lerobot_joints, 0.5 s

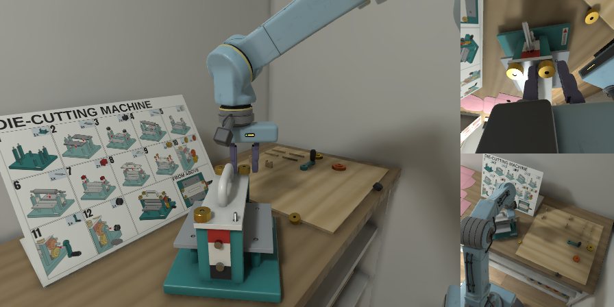R joints -6 23 6 97 -23 71 44, 546 90 145, 0 0 -100, -77 -64 0, 30. Torso joints 453. Base. Camera 227 464 336, 64 -70 -32, -75 -66 -3
{"j1.pos": -5.8, "j2.pos": 23.1, "j3.pos": 6.3, "j4.pos": 96.6, "j5.pos": -22.5, "j6.pos": 71.3, "j7.pos": 43.6, "grip.pos": 41, "t1.pos": 453.2, "forward.pos": 0.0, "left.pos": 0.0, "turn_left.pos": 0.0}

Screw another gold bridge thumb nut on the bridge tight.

{"j1.pos": 2.7, "j2.pos": 22.2, "j3.pos": 18.8, "j4.pos": 99.2, "j5.pos": -27.6, "j6.pos": 70.5, "j7.pos": -12.0, "grip.pos": 41, "t1.pos": 453.2, "forward.pos": 0.0, "left.pos": 0.2, "turn_left.pos": 0.0}
